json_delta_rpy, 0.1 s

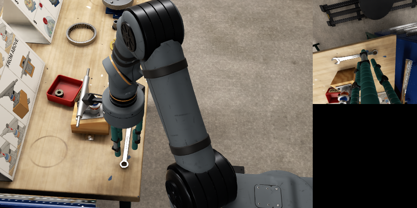R 379 -282 41, 0 -1 -100, -50 87 0, 41. Camera 317 417 1076, -1 -63 -77, -100 -4 5

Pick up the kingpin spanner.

{"arm": {"position": {"x": -0.5, "y": 0.5, "z": -7.5}, "rotation": {"roll": 0.0, "pitch": 0.0, "yaw": -0.3}}}
